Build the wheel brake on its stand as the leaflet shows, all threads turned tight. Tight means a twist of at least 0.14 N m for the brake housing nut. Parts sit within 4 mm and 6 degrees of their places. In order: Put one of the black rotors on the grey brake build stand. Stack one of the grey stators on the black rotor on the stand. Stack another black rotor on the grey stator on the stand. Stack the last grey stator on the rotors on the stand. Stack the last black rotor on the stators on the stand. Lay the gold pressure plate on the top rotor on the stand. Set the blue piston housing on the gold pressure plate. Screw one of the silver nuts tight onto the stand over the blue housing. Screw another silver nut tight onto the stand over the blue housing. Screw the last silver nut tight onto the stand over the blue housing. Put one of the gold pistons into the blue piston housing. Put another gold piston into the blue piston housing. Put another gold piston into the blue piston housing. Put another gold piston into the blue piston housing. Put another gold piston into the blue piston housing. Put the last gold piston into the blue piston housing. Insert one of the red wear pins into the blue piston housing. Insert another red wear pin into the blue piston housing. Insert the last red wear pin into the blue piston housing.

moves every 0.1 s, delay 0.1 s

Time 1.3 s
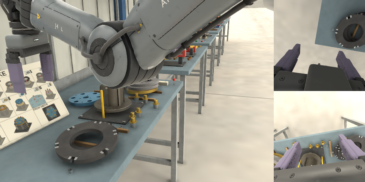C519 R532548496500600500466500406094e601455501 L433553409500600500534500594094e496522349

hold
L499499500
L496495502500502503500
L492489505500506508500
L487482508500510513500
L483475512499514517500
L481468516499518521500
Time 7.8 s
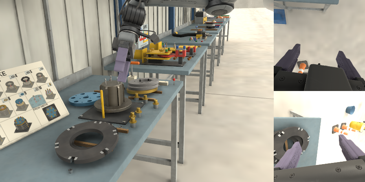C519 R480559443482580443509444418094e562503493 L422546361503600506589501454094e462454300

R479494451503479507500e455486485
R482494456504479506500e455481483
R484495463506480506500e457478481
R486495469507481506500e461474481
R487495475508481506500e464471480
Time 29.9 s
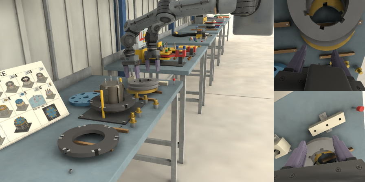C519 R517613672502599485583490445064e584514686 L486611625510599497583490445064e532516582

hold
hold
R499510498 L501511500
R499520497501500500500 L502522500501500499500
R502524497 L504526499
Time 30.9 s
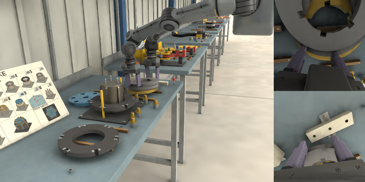C519 R516625669502599486583490445064e582523678 L487623626510599497583490445064e537526587

R495499491 L506501508
L506501508
hold
hold
R495490492 L506492509
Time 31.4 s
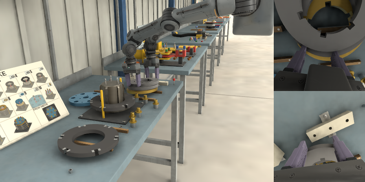C519 R516625669504599487583490445064e582523676 L487623626509599496583490446064e538526588

R494481493 L505483510
R492472495498500502500e500477512 L504474511503500499500
R492466495499499502500 L505469510504499500500
R492458495499498503500 L507460510505498500500
R492452496499497504500 L508454510505497500500e486464470
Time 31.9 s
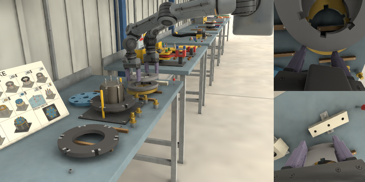C519 R515612670503599490584492447064e582511682 L487611627507600496584492447065e530514579

R492449500499497504500 L508451515505497500500
R492450504499497504500 L507452519506497500500e495468486
R491456514500497504500 L507458528506496501500e501473499
R490464522500496504500 L506466537506496501500e507481514
R491475523499497503500 L506478538505498500500
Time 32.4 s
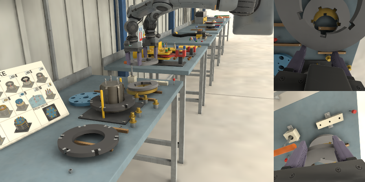C519 R513590677500600494588497452064e585497687 L488589631503600501588497453064e528500573

R493485516498498502500 L505487533504499500500
R494492504 L504493522
hold
hold
R496498491
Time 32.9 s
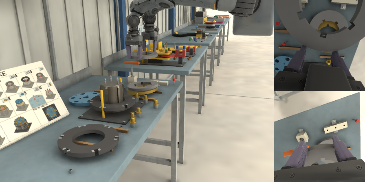C519 R512583687498600496590500456064e586494689 L489583641502600503590500456065e532498582

hold
B500501500
B500506501
B499516503
R495498489497500502500 B498526505
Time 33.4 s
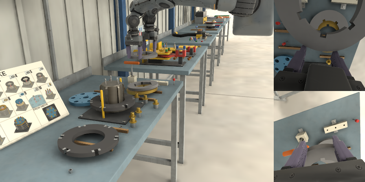C519 R512583687498600496590500456064e586494688 L489584640502600503590500456065e532498581

B497536507
B497545509
B497552511
B496557512
B494561512
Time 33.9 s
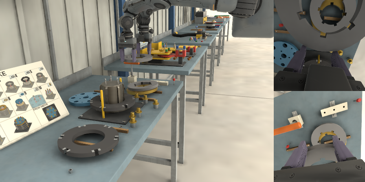C519 R501583663498600496591500458064e575494667 L479584616501600503591500459065e524498558

B494564513
B495566513
B496565513
B496562513
B496558512
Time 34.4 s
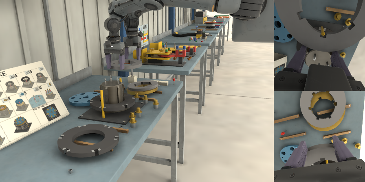C519 R483583618498600496593500463064e555494622 L464583569501600503593500464065e511498510

B496553510
B497546509
B497538508
B498529506
B499519504
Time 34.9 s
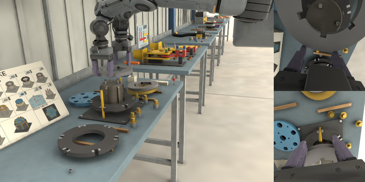C519 R472583587498600495594500467064e545494597 L455583538501600503594500467065e505498484

R497497493 B500509502
hold
hold
hold
hold
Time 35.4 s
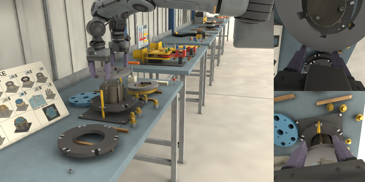C519 R471583584499600496595500467064e544494595 L454583535501600503595500468065e504498481

hold
hold
hold
R497508491 L503507511
R496517492497501501500 L502517511
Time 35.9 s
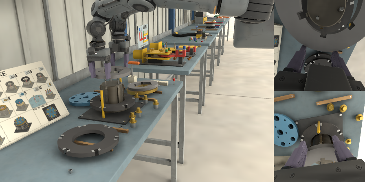C519 R471585584498600496595500467064e544495595 L453585535501600503595500468065e504499482

R497521491 L503520511
R497518491 L503518510
R497514491 L503515510
R497510490 L503511510
R496508490 L503507510
